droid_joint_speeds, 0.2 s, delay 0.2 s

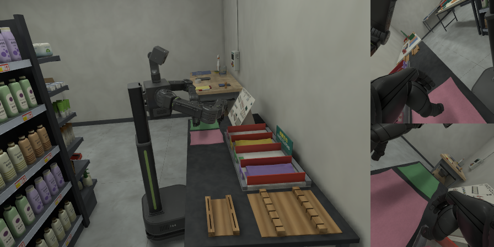R joints 71 48 -85 108 88 -48 -21, 468 -76 123, 1 3 -100, 24 97 3, 40, tips 13 13 104, 18 66 105, 3 66 105, -11 66 102, -23 68 92. L joints 80 32 -102 129 77 -45 -6, 289 -32 124, -1 -1 -100, 23 97 -2, 40, tips 13 -13 104, 17 -66 105, 3 -66 105, -11 -66 102, -23 -68 92. Torso joints 745. Base. Camera -90 -1628 782, 18 91 -37, 97 -23 -10

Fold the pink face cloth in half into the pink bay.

[-0.01, 0.01, 0.00, -0.01, 0.02, 0.00, -0.02, 0.50, 0.000, 0.000, 0.000, 0.000, 0.000, 0.000, 0.000, 0.000, 0.000, 0.000, 0.000, 0.000, 0.000, 0.000, 0.000, 0.00, -0.02, 0.00, -0.02, 0.00, -0.01, 0.01, 0.51, 0.000, 0.000, 0.000, 0.000, 0.000, 0.000, 0.000, 0.000, 0.000, 0.000, 0.000, 0.000, 0.000, 0.000, 0.000, 0.000, -0.017, 0.047, 0.00]
